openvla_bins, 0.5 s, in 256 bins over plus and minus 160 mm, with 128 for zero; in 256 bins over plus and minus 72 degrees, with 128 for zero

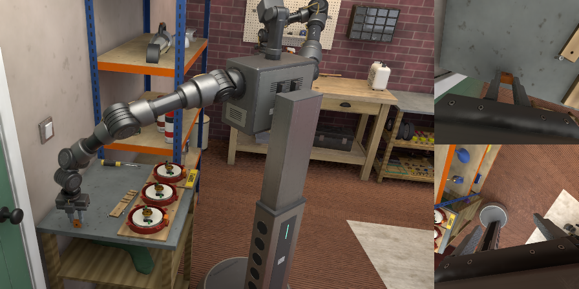R 245 -388 1972, -7 90 44, 77 -23 60, 110. L -548 294 1394, -7 83 56, 100 6 4, 26. Base. Camera 949, 7 -90 -44

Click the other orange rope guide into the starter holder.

128 128 128 128 128 128 255 143 105 125 127 135 132 29 128 128 128
